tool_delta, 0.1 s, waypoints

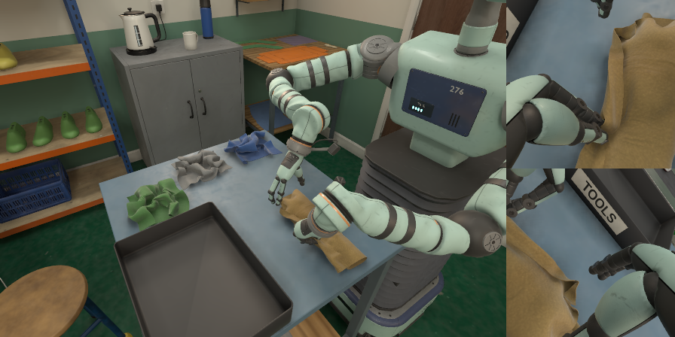R 93 512 569, 11 99 6, -77 13 -62, 81, tips 13 -11 103, 18 86 105, 4 90 105. L 148 549 446, 47 83 29, 88 -44 -18, 0, tips 13 -37 105, 19 -44 106, 3 -41 106. Base. Camera 576, -1 60 80, 100 1 0

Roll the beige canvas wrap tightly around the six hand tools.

R497487518485498514500t500500500i501504499m500501500 L500500500501499500500t503469484i496522489m501510494 B500500500
